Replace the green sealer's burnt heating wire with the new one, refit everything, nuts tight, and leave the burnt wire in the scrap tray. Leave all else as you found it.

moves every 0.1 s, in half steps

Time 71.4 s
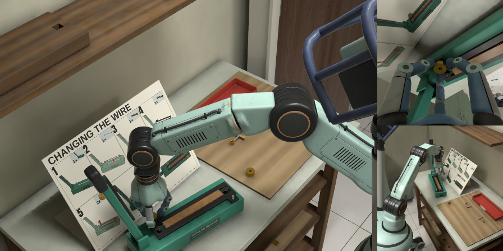C541 R464778477500600501583501444029t500478647i520511646m481511647e547690475

R500500500499608498500t500498500m499501500
R500500500499610498500m498501500
R500500500499610498500i501500500
R497500499500610500500
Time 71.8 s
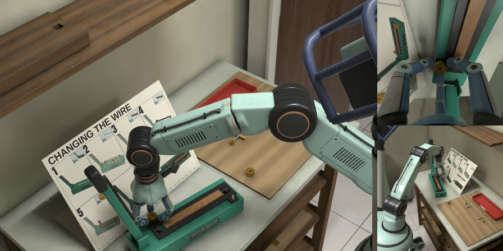C541 R464778477501600500515500401031t500476647i520512646m480512646e547691475

R499502498500610500500
R500500500499610498500
R501500502499610498500
R500500500500610500500
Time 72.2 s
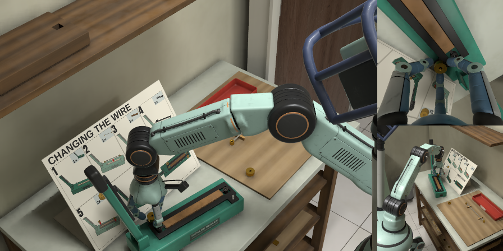C541 R464778477501600500437500422032t500476647i521512646m479512647e547691475

R500500500500610500500
R500500500497610499500
R500500500497610499500
R500500500500606500500
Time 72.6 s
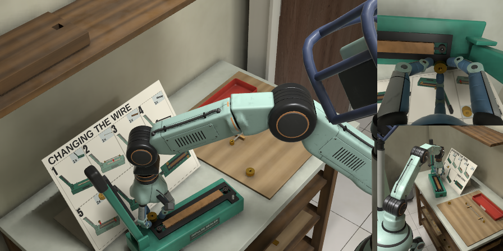C541 R464778477500600499400500495032t500476647i521512646m479512647e547691476

R500500500500594500500
R499500498500576500500i501503501
R500502500499544498500
hold
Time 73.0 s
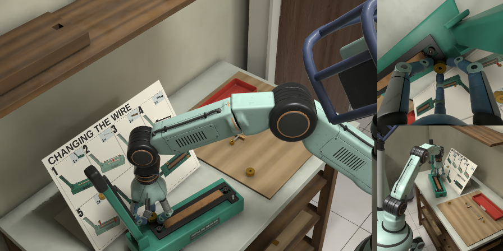C541 R464778477500600499412500548032t500476647i521512647m479512647e547690476

R500500500500502500500
hold
R500500500
Rt500505500i495497500m504498500
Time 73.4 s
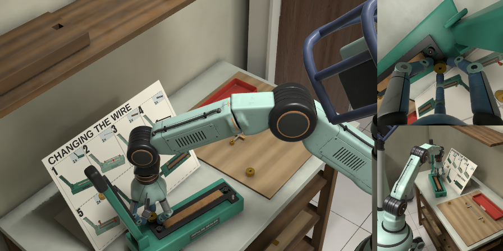C541 R464778477500600499413500549032t500476647i521512647m479512647e547690476

hold
Rt500505500i495497500m504497500
R500502500500498500500t500501500m504497500
R500502500500494500500t500499500i499499499m505497500
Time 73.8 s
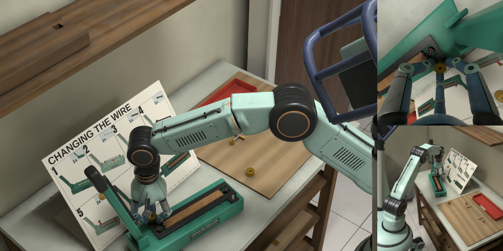C541 R464778477500600499412500548024t500480647i517510647m483509647e547690476

R500500500500470500500t500504498i495497497m504498498
R500500500500440500500t500510496i489493494m509495495
R500502500500414500500t500511495i487491493m511495493
R500500500501398502500t500511496i487491494m512494494
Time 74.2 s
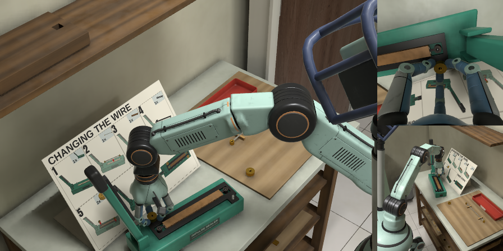C541 R464779477500600499400500499022t500481646i516510646m484509646e547691476

R500500500501392502500t500511495i485490492m514494493
R500500500501390502500t500512495i484489491m515493492
R500500500502388499500t500513494i483488490m516492491
R500500500502390499500
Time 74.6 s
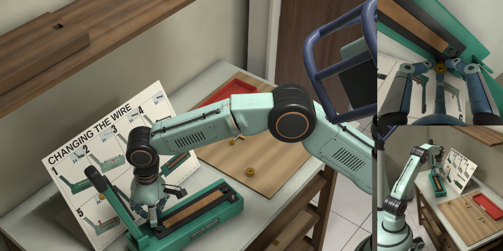C541 R464779477501600500433501426021t500482646i516510646m484509646e547691475

R500500500501390502500
R500498500501390502500
R500498500500392500500
R500500500500388500500
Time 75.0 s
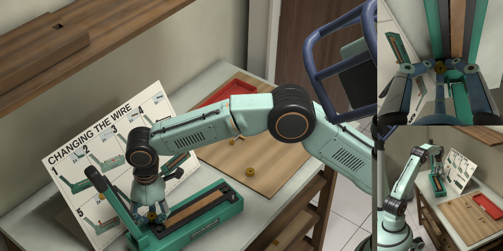C541 R464778477501600500510500400021t500482646i516510646m484509646e546691475

R501500502501390502500
R501498502501392502500
R501500502501390502500i484488491
R501500502501392502500
